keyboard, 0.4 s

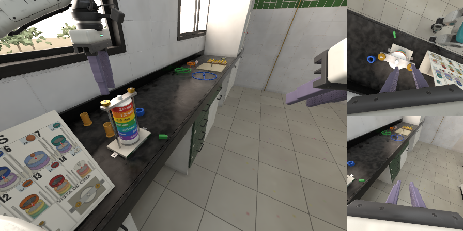R 281 138 265, 17 67 72, 97 0 -23, 30. L -222 181 432, 0 100 0, 1 0 -100, 44. Base. Head 25 34. Camera 1366, 0 57 82, 100 0 0

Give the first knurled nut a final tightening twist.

L> d13 r1 w24 q16
